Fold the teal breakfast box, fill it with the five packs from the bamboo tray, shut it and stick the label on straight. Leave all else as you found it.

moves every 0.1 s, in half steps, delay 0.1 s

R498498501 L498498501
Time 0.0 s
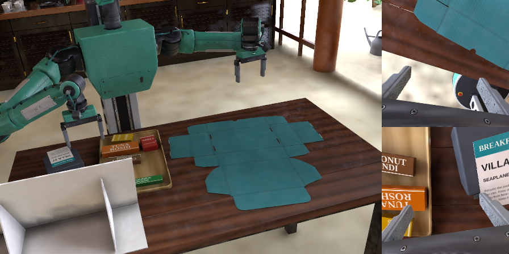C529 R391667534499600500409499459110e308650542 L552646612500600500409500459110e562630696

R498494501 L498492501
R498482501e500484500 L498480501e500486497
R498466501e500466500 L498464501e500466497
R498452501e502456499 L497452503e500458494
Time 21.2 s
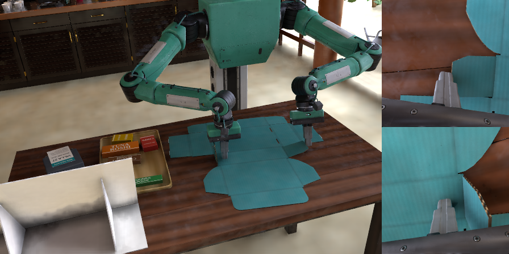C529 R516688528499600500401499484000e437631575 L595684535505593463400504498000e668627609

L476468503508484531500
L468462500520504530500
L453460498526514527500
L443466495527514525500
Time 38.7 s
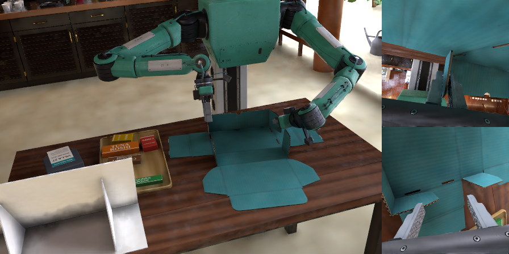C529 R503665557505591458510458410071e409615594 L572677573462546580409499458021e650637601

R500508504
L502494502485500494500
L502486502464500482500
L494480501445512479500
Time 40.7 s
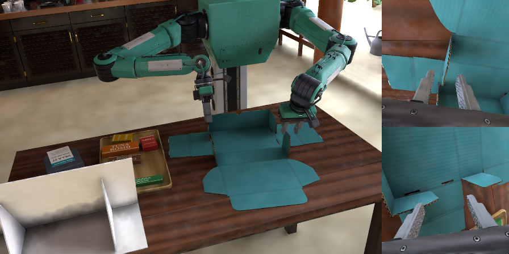C529 R503666556505591458509458410071e409615594 L575665528490592538401493489036e632612587

hold
L500500502
hold
hold
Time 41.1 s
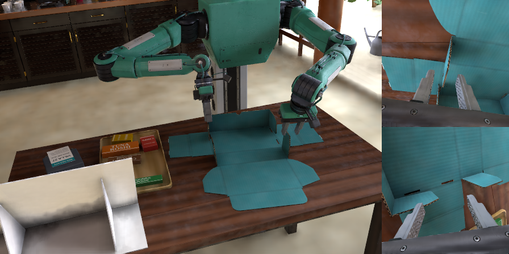C529 R503665557505591458509458410071e409615594 L575665528490592537401493490036e631611586

R500508504
L500502502502500500494
L498524500510502503500
L494546499519504504489
L496554499523504503500
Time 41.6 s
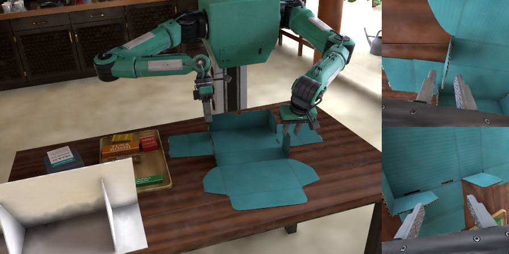C529 R503665557505591458509458410071e409615594 L575667528489591540401493490030e628613586

L496548500518502502500
L500528504510500501500
L503508506504500500478
L502498504
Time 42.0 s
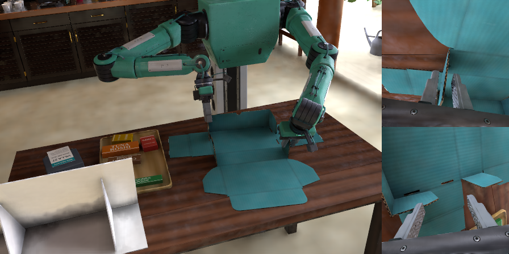C529 R503666556505591458509458410071e410615594 L574677527488585552401492490022e614618585

hold
hold
L502498504496500499500
L503494508484500500500
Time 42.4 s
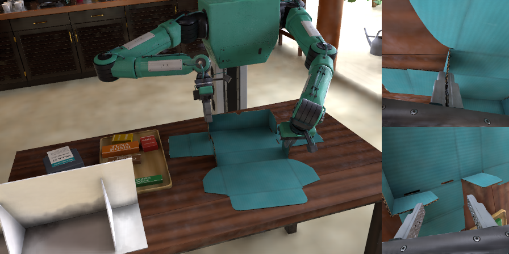C529 R503665557505591458509458410071e410615594 L574677528488584553401492490002e614618585

L504488514472502501500e594492510
L504486518464502502500
L503486522458502503500
L503486526452504504500
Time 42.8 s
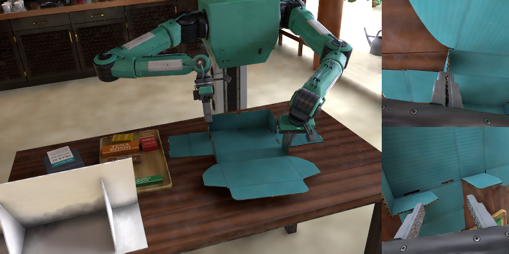C529 R503665557505591458510458410071e410615594 L574675530488592537401490492002e631616587

L501486528448504504500
L502490530446504505500
L502492530446506503500e579494539
L502496532448506502500e569494538
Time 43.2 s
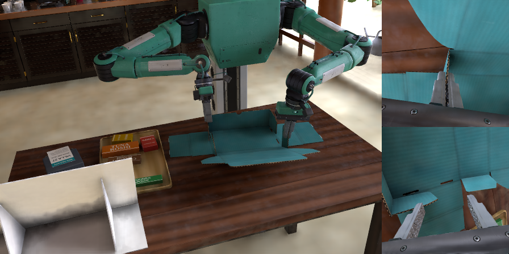C529 R503666557505591458510458410072e409615594 L574672535486599501401486498002e652615595

L502500532448508502500e559504537
L502504532450508500500
L502508532452508500500
R500508502502502502500 L502510532451508498500
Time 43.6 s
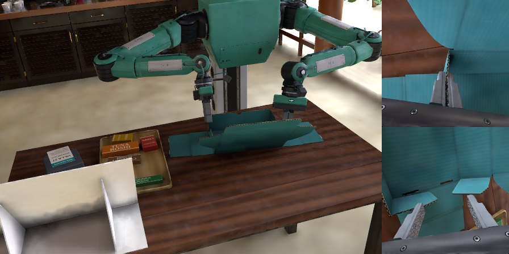C529 R503666557505591458510458410071e409616594 L574671540484591463401486508002e666616603

R500512500514502502500 L502514532453510498500
R502518498529502503500 L502518530455510497500
R501520496535502504500e519498477 L502522530455510496500
R502522498537500505500e521500475 L501522526459508495500
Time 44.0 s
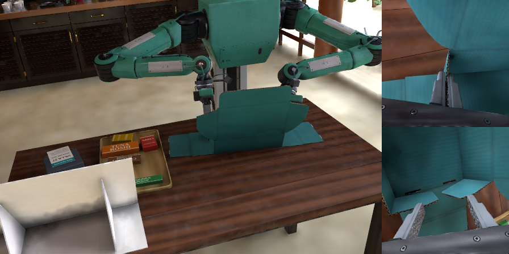C529 R503667556503595468509468406072e411615592 L574672546481570431402492519002e673624612

R502522498537500504500e523506477 L500518518477506495500
R502522498533500504500e520508479 L501512508496502497500
R500518500520502502500 L500510504
R500514500508502501500
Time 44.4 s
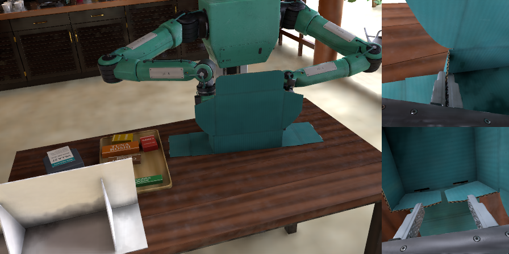C529 R504670556500600496510496401072e416615587 L574674550479554418403499524002e675632617

hold
hold
L500500500500500500500
hold
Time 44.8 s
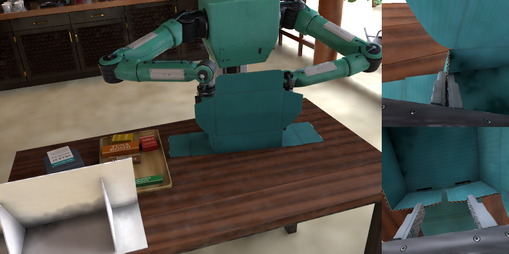C529 R504670556500600499509499400072e416615586 L574674550480554418403499523002e675632617

hold
hold
L500500498500500500522
hold
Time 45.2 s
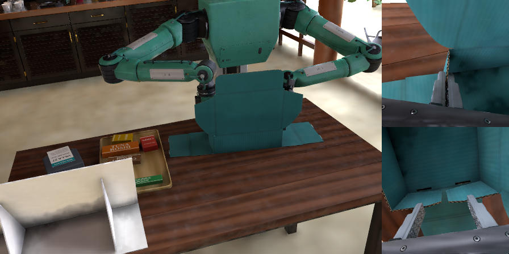C529 R504670556500600499509499400072e416615586 L574674550480554418403499523002e675632617

hold
L500500500
L500500500502500500500
L502498500521500493500
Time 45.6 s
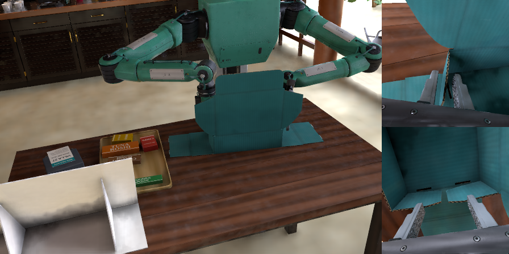C529 R504670556500600498509498400072e416615586 L574674550480554418403499523024e675632617

L502492500541498489500
L488488499551482490500e456444437
L474488501553460491500e420462421
L466490502548450494500e406484427
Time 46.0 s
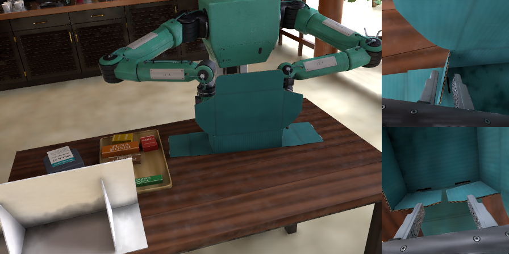C529 R504670556500600498509498400072e416615586 L573672550490576436401498514024e670624609

L470488500540450497500e412494442
L488470499530472498500e454484467
L512444502520500502492e503468494
L542452529518510502500e540472517
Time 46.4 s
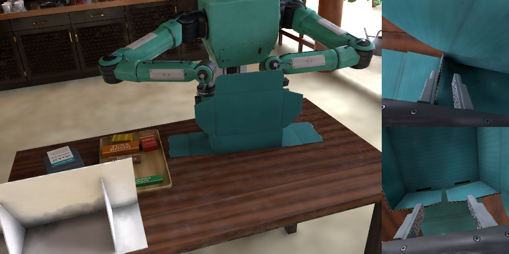C529 R504670556501600498509498400072e416615586 L569667550506591458401500487024e655621598

L564482563522510501492e563486537
L579508571526508501500
L590522561528508501500
L593536539526508499500
